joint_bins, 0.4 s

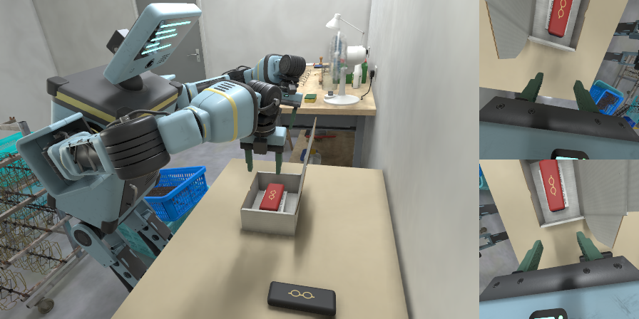R joints 133 28 -98 89 114 -84 -29, 519 -92 1063, -5 17 -98, 100 -2 -5, 67. L joints 118 43 -76 85 107 -105 -43, 522 242 1064, -18 -20 -96, -98 1 18, 60. Torso joints 424. Base. Camera 663 -791 1452, -26 86 -45, 97 25 -8

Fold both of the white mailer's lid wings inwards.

120 106 133 51 133 106 80 138 136 82 127 58 108 129 98 140 128 128 128 128
